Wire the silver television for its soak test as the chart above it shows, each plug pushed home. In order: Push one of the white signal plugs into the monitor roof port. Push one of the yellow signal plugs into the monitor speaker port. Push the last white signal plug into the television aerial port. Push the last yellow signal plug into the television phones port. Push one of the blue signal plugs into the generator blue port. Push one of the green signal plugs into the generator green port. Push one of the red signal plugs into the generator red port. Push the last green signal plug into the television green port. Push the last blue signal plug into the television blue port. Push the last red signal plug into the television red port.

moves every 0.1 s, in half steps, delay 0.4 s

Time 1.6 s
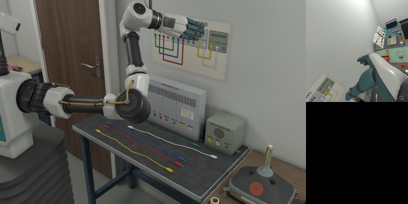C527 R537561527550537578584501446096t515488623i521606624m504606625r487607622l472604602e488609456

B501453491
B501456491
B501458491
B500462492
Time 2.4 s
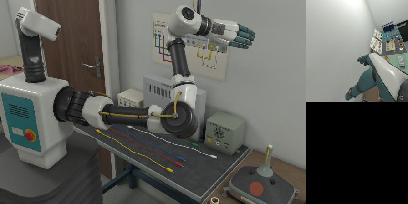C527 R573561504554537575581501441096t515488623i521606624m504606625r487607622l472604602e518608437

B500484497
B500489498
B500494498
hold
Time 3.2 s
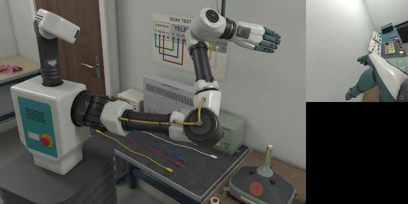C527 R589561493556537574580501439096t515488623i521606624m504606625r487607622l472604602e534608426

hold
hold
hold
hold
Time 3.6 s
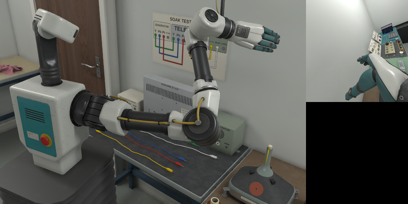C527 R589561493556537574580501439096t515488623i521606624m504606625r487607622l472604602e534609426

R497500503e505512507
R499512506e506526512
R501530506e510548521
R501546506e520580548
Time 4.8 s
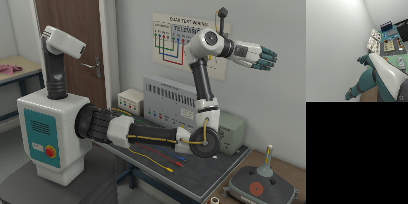C527 R589579495556538574579501439096t515488623i521606624m504606625r487607622l472604602e540635445

hold
hold
hold
hold
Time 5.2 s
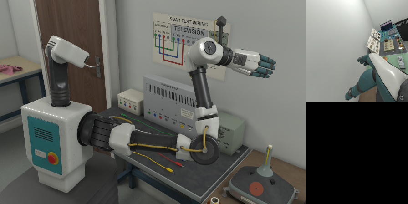C527 R589582493556537574580501440096t515488623i521606624m504606625r487607622l472604602e541641446

R498498508498500500500
R499504514494498499500
R503512525488494499500e501510515
R506520536482490498500e503518525
R509532549476488497500e503524531
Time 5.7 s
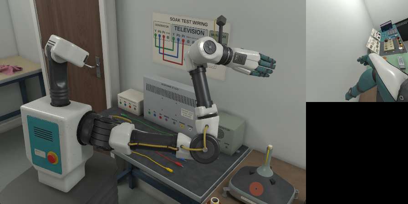C527 R589582493556537574580501439096t515488623i521606624m504606625r487607622l472604602e541641448

R510544557470486495500e501530531
R509556568464482496500e498538534
R509568572458480495500e496544538
R508580576454478494500e493550539
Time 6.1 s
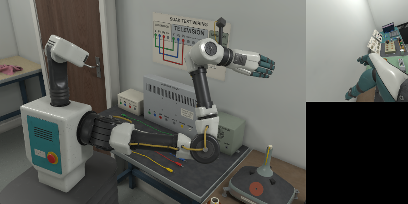C527 R590586499553544573583494444096t515488623i521606624m504606625r487607622l472604602e542644452

R507592579452474493500e489558541
R503602579450472493500e483560539
R498610575446472492500e479566538
R492618572445470490500
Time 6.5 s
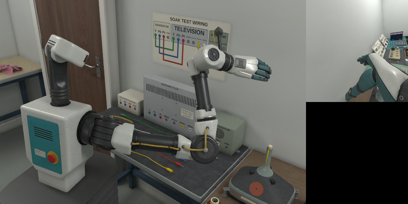C527 R592598510546559566588480456096t515488623i521606624m504606625r487607622l472604602e541650459

R487626567443468491500
R482634562443466491500
R478630554444466492500
R472632545444466492500
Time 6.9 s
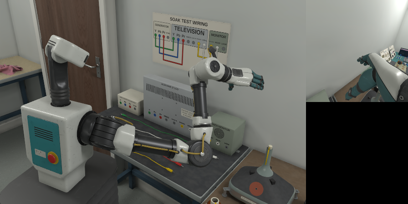C527 R593624527538580546592463489096t515488623i521606624m504606625r487607622l472604602e536667472

R467628538446466492500
R464622531448466493500
R464616525452466495500
R461606518456468496500
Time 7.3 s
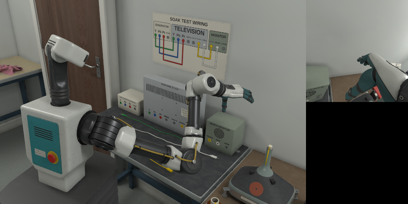C527 R590653539535592520588461527096t515488623i521606624m504606625r487607622l472604602e527683478

R462596512460470495500
R463586508464474494500
R466576507468476495500
R468560505474480498500
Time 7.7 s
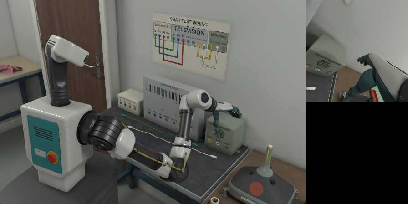C527 R583679544538593494575473560096t515488623i521606624m504606625r487607622l472604602e515695481

R473548502478482499500
R480534500484486498500
R486522499490492498500
R492508500496496499500
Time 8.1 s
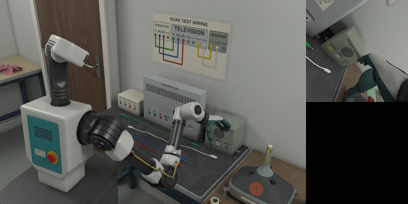C527 R576697545543588479562488578096t515488623i521606624m504606625r487607622l472604602e506703482

hold
R498496500
hold
hold
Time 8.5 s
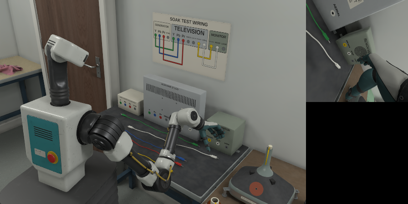C527 R573704545546585474555496584096t515488623i521606624m504606625r487607622l472604602e502706482

hold
hold
R494494499
R494492499
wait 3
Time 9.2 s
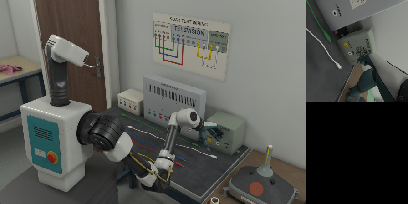C527 R572704545546585474554496584096t515488623i521606624m504606625r487607622l472604602e502706482

B499503500
B496508500
B495511501
B496507501
hold
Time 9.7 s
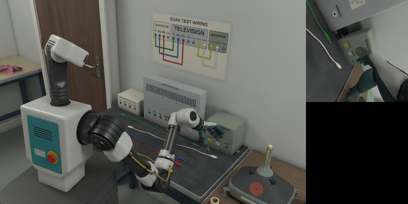C527 R572704545546585474554496584096t515488623i521606624m504606625r487607622l472604602e501706482

hold
hold
hold
hold
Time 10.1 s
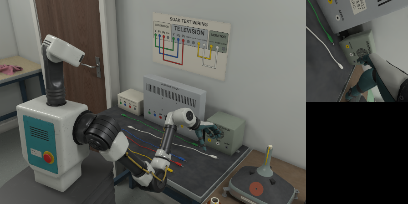C527 R567703546547585474554496584096t515488623i521606624m504606625r487607622l472604602e498706482

hold
hold
hold
hold
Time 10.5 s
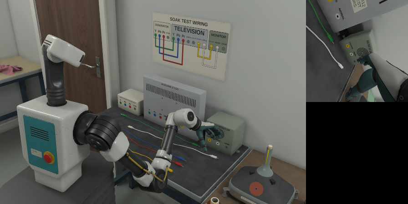C527 R569704546546585474554496584096t515488623i521606624m504606625r487607622l472604602e498706482

Rm500499500
Ri498500500m500488501r500494501l500499500
Ri496500500m500457488r500467498l502482507
Ri495500500m502442464r502438474l505451500
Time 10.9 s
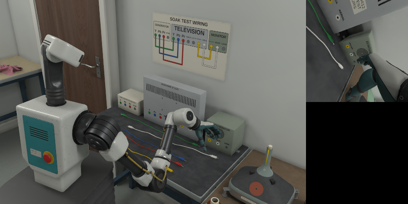C527 R569704546546585474554496584096t515488623i521606624m504606625r487607622l472604602e498706482

Rm502455454r502444453l507437475
Ri498500500m502479464r503467451l505454453
Rr502492471l503482460
Rm500498493l500499479
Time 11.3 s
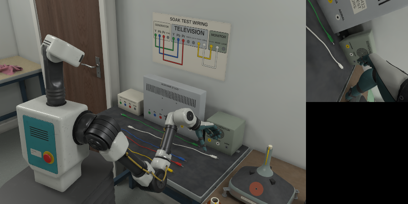C527 R569704546546585474554496584095t515488623i519606624m504590625r487597623l472600604e498706482

Rm500499496l501500496
R500500502t500510501i499490501r500501496l501501496
R503510505t500512501i499489501
R510526512t500513501i500487501l500501498
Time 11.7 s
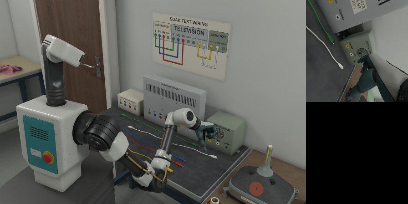C527 R569704546546585474554496584072t515488623i516605624m506544579r490539572l478538567e498706482

R516542518t500510497i500487491
R521554523t500511491i500487486
R523556526t501513483i501488483
R521550523t501510485i502491490
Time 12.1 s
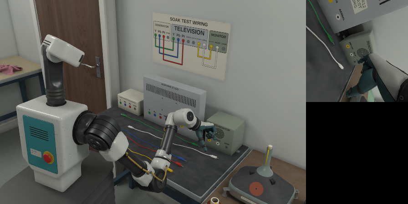C527 R569706546546585474554496584057t515498624i515595625m506543575r490540567l479539560e498706483

R515536516t501511490i502490496
R508522508t500511496i501490499
Rt500510499i500495500
Rt501509500i501495500
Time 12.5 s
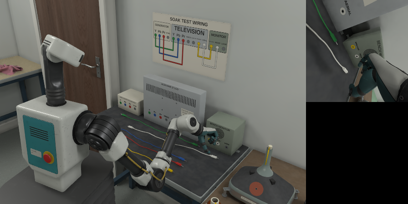C527 R574716551546585474554497584036t516511616i515580612m506543575r490540566l479539560e496706484

Rt500499500i500498499m500500499
R498496500t500503498i501490496m500500497r500500498l500500498
Rt500499500i500498500m500501500r500500499l501500500
Rt501502500i500499501l500500501
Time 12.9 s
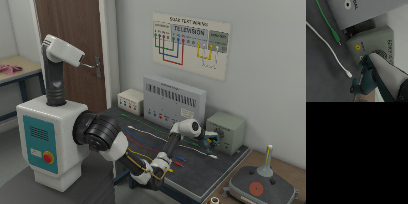C527 R576722553546585474554496584016t517525606i517569608m506543575r490540566l479539560e496706486

Rt500501500i500499501m500500501l500500501
R498506498t500501500i500500501m500500501r500500501
R503518497t500505498i501495498m500500499r500500499l500500499
R503528495t500501500i499501500m500500501r500500501l501500500
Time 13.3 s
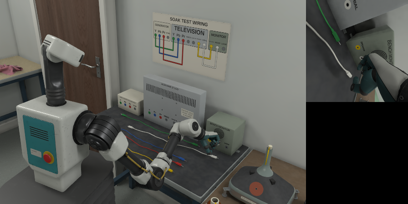C527 R576722553546585474554496584010t517527606i518562606m506543573r490540565l479539559e496706486

R505530495l501500500
R503528497t500499501i499503501m500500501r500500501
R500522498
R496516499
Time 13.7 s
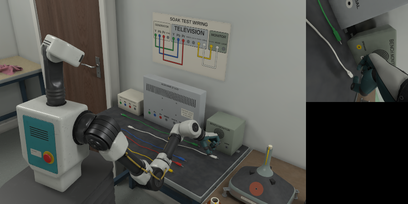C527 R577724553546585474554496584009t517529606i518563608m506543574r490540566l479539559e496706485

R496512499
R498506500
hold
Rt501499501
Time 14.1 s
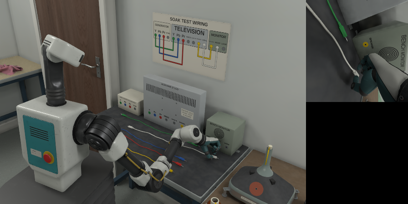C527 R578730552546585474554496584009t517530606i518564608m506543575r490540566l479539560e495707484

hold
Rt501502501i500497500
Rt501504501i501495500
hold
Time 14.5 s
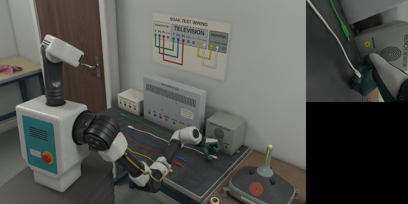C527 R578732552546585474554496584009t517530606i518565607m506543575r490540566l479539560e495707484

Ri501495500
R497506497498500502500t501503500i501495500
Ri501495500
Rt500498500i500494500
Rt500497500
Ri500494499
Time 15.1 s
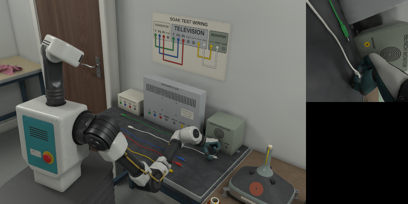C527 R578731553547585474554496584006t517532606i518562608m506543574r490540566l479539560e495707484

Rt500499500i500498499
Rt501508497i502491495m500500499r500500499l500500499
Rt502518491i504483489m500500497r500500497l500500498
Rt503525485i505477483l500500497
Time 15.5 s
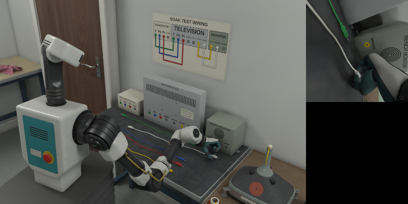C527 R578731553547585474554496584006t517531606i518561609m506543574r490540566l479539560e495707485

Rt504522487i505479486m500500497r500500497
R497504497498500500500m500500497r500500497l501500497
R494504499494500492500m500500497
R494506499489500483500m500500497r500500497l500501498
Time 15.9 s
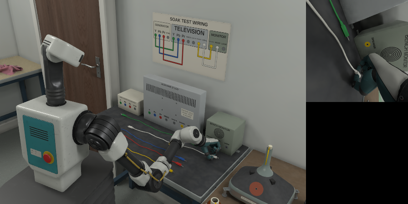C527 R578732553546585474554496584001t517534605i519558606m506543573r490540565l479539559e495707484

R496508499483502476500m500500497r500500497l500500498
R497510497480502471500
R497510497478502469500t503520487i505479485m500500497r499501497l500501498
R497510497480500471500
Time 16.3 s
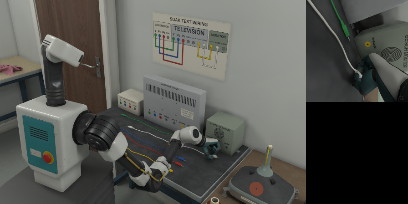C527 R578731552549582472554496584000t518536605i519558607m506543569r491540561l480539555e493708485

R497502497486500480500
R497490497492500492500m500501498r500501499l500501499
R498474498
R498458500
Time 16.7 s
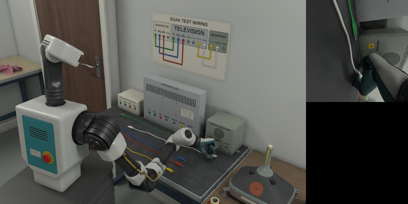C527 R578731552564566462554496584000t518537604i519557607m506543566r490540558l479540553e487709488

R498452500t502518489m500501499r500501499l500501499
R498454498500502498500t502514492i504483489m500501499
R498468498t501510495i503487492m500501498r500501498l500501498
Rt501506497i502490494
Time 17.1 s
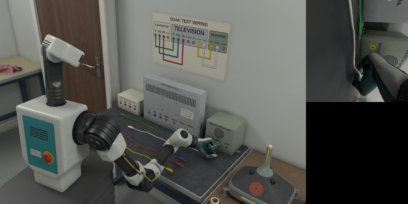C527 R578728552568561459554497584000t518537604i519557607m506544563r490541557l478541552e487709489

Rr499501499
Rm500500501l500500501
hold
R496494499500494500500
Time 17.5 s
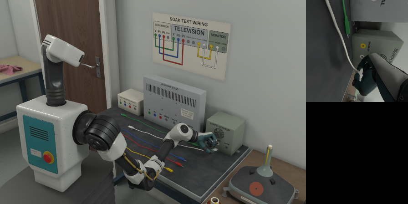C527 R578721552568560458554497584000t518537604i519557607m506545562r490542555l478542550e488709489

R496494499500488502500
R497494497499478504500
R497494497497470505500
R494492499496464507500
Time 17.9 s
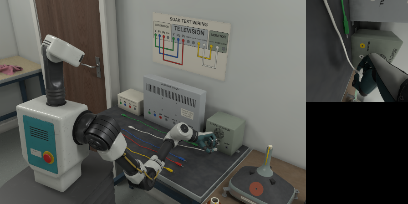C527 R578721552568560458554497584000t518536605i519556607m506545562r489543555l478543550e488709489

R494492499498462508500
R494492499498462508500
R494492499498462508500l501499500
R494492499496462507500
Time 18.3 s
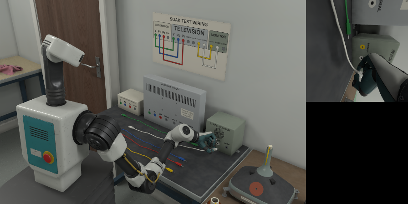C527 R578720552573562470539500592000t518536605i519556607m506546562r489543555l477543551e490710482

R496492499496462507500t501510496i503489493r500500501
R496492499498462510500t501513494i503486491
R494492499498462510500t502515492i504484489
R494492499498460508500t502517490i504483487
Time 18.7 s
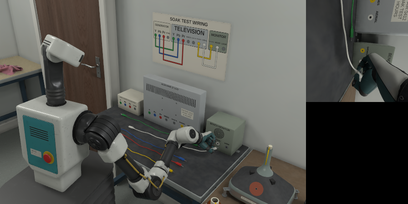C527 R577720553575565487515502599000t518536605i519556607m506546562r489543555l478542551e495709475

R494494499498460508500t503519489i505481486
R496492499498462510500t503520488i505480485
R496492499498462510500t503521488i505478484
R496492499498462508500t503522487
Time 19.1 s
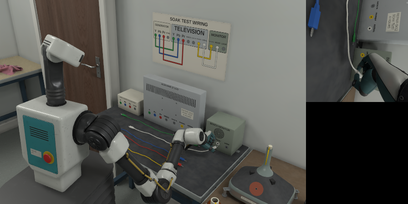C527 R577719554572569505488505599000t518536605i519556607m506546562r490543556l478542551e504705465

R494492499498462508500
R494492499496462509500t503521488i505479484
R496494499496462509500
R501498506498464508500t503522487i505478483
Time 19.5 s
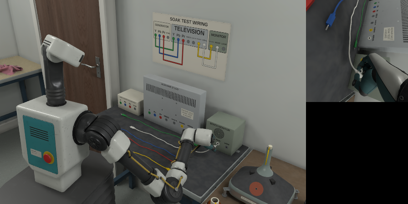C527 R576719554564573523460505592000t518537604i519556607m506546562r490543556l478542551e513697458

R506506512498466508500t503521488i505479484r500501499
R512514521498470508500t503519490i504480486
R519520527497472505500t503515493i504484489m500500499l500501499
R515518524497478503500t502510496i502487492r500501499
